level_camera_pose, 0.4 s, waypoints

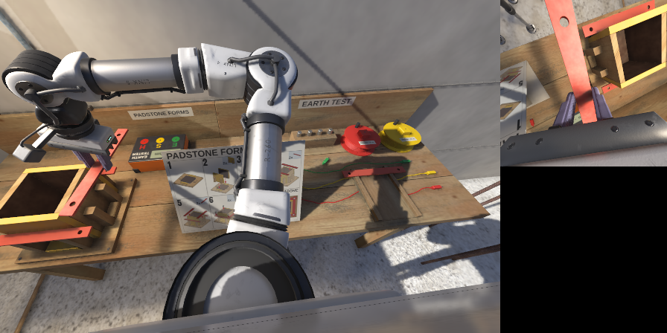R -382 359 279, -27 96 1, -96 -27 2, 30. Base. Camera 647, 0 80 60, 100 0 0
R404590320473596501404473502030 B500500500

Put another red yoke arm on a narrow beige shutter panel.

R383611317472596498405472490000
